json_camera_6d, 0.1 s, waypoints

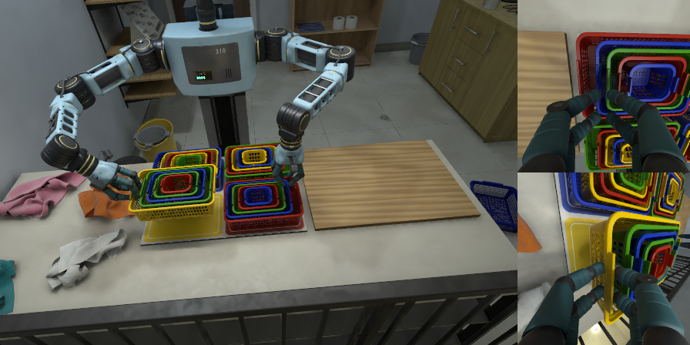R -369 58 915, 65 51 57, 76 -51 -40, 0, tips 19 -4 130, 19 8 131, -19 7 131, -19 -5 130. L 86 18 948, -2 72 69, -100 3 -6, 7, tips 19 12 131, 19 -12 131, -19 -12 131, -19 11 131. Base. Camera 806, -5 -72 -70
{"right": {"position": [-0.369, 0.058, 0.915], "rotation": [-0.084, -0.688, 0.721, 0.758, -0.513, -0.402], "gripper": 0.000, "thumb": [0.019, -0.004, 0.130], "index": [0.019, 0.008, 0.131], "middle": [-0.019, 0.007, 0.131], "ring": [-0.019, -0.005, 0.130]}, "left": {"position": [0.086, 0.018, 0.948], "rotation": [0.069, 0.689, -0.721, -0.997, 0.033, -0.063], "gripper": 0.007, "thumb": [0.019, 0.012, 0.131], "index": [0.019, -0.012, 0.131], "middle": [-0.019, -0.012, 0.131], "ring": [-0.019, 0.011, 0.131]}, "base": [0.000, 0.000, 0.000]}

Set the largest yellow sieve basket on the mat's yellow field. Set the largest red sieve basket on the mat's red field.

{"right": {"position": [-0.362, 0.093, 0.950], "rotation": [-0.078, -0.687, 0.722, 0.750, -0.518, -0.412], "gripper": 0.000, "thumb": [0.019, 0.012, 0.122], "index": [0.019, -0.029, 0.099], "middle": [-0.019, -0.029, 0.101], "ring": [-0.019, 0.017, 0.117]}, "left": {"position": [0.088, -0.046, 1.015], "rotation": [0.068, 0.694, -0.717, -0.997, 0.026, -0.069], "gripper": 0.007, "thumb": [0.019, 0.012, 0.131], "index": [0.019, -0.012, 0.131], "middle": [-0.019, -0.012, 0.131], "ring": [-0.019, 0.011, 0.131]}, "base": [0.000, 0.000, 0.000]}
